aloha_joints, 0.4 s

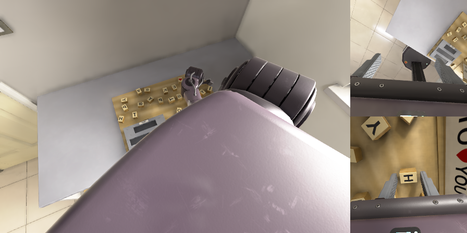R joints -5 -4 36 97 34 -90 54, 320 -453 40, 0 1 -100, -83 56 0, 46. L joints 144 14 -140 74 -81 57 130, 545 191 542, 0 0 -100, 0 -100 0, 110. Torso joints 869. Base. Head -50 64. Camera 95 -49 759, 28 -34 -90, -77 -64 0
[2.521, 0.253, -2.436, 1.293, -1.415, 1.000, 2.270, 1.00, -0.088, -0.067, 0.621, 1.685, 0.596, -1.577, 0.944, 0.42, 0.869, 0.000, 0.000, 0.000, -0.877, 1.108]

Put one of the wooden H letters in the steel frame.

[2.521, 0.252, -2.436, 1.292, -1.415, 1.001, 2.269, 1.00, -0.082, -0.073, 0.628, 1.671, 0.593, -1.560, 0.939, 0.42, 0.869, 0.000, 0.000, 0.000, -0.875, 1.109]
